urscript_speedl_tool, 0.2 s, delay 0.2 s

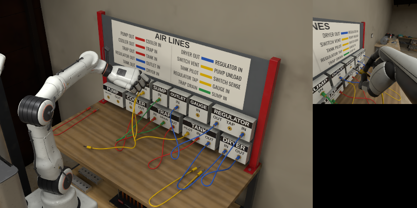R -67 821 1478, 45 80 41, 85 -24 -47, 0, tips 26 52 155, 27 80 157, 9 64 89, -14 62 79, -31 59 72. Base. Camera 1251, 0 53 85, 100 0 0

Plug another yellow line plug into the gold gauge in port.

speedl(in_tool([-0.063, 0.167, 0.224, 0.07, -0.20, 0.36]), a=5)
rq_move(255)
set_thumb([0.000, 0.000, 0.000])
set_index([0.000, 0.000, 0.000])
set_middle([0.000, 0.000, 0.000])
set_ring([0.000, 0.000, 0.000])
set_little([0.000, 0.000, 0.000])
set_base([0.000, 0.000, 0.00])
